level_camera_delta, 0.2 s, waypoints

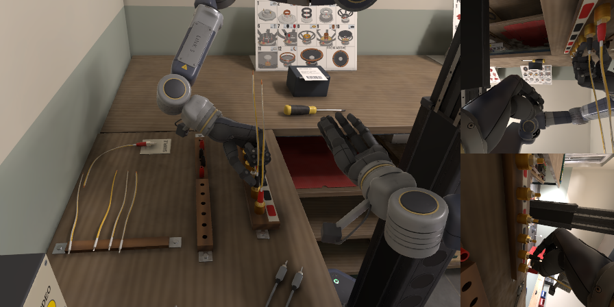R 67 431 555, 36 61 -70, 88 1 47, 0, tips 14 35 124, 16 57 125, 7 43 72, -10 40 64, -21 39 58. L 182 298 543, -46 -46 76, -39 -66 -64, 0, tips 15 -41 123, 22 -51 126, 4 -50 125, -12 -51 122, -27 -53 109. Base. Camera 493, 2 56 83, 100 -3 0

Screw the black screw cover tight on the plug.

R503499501500595499499t502508497i501492497m500500496r500500496l501500497 L500499499500500501500t501497500i499503499m500501500r500500500l500500500 B500500500
